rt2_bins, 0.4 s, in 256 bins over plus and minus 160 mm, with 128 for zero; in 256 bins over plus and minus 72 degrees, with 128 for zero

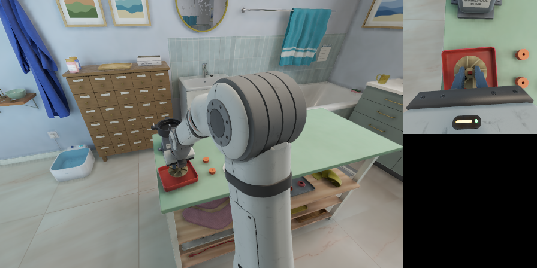R 569 117 891, 41 9 -91, 22 -98 0, 22. Camera 10 131 1419, 81 -17 -55, -21 -98 0

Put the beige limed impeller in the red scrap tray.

0 126 131 108 128 128 128 255
